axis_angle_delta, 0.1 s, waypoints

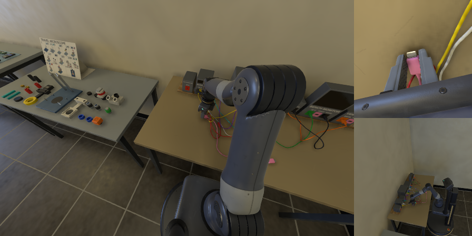R 507 163 20, -1 -1 -100, 96 -27 0, 21. Base. Camera 12 177 593, 58 19 -79, 31 -95 0

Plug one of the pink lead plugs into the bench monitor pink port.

position: -0.5 -1.6 0.1; rotation: -0.35 -0.01 0.94 0.1; gripper: 0.0
base: 0.0 0.1 0.0
